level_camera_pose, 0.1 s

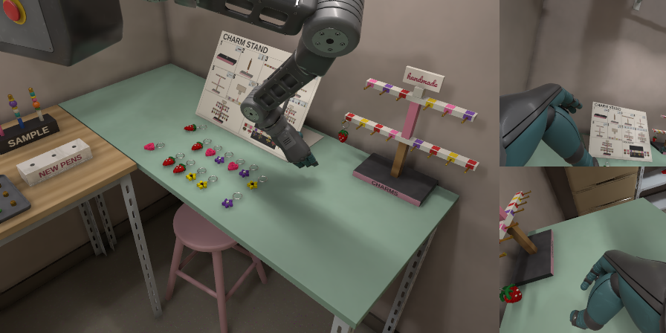R 171 655 902, 49 71 50, 38 34 -86, 23, tips 15 21 124, 15 74 126, 6 43 74, -10 40 66. L -542 396 1118, 83 52 -21, -45 38 -81, 96, tips 15 12 123, 21 -106 124, 4 -106 125, -13 -107 122. Base. Camera 724, 0 61 79, 100 0 0
R543664476549571550538534414023t500500500i500500500m500500500r500500500 L365599529583552479455538419096t500500500i500500500m500500500r500500500 B500500500

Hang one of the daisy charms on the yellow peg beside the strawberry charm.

R536665473540582540533528410023
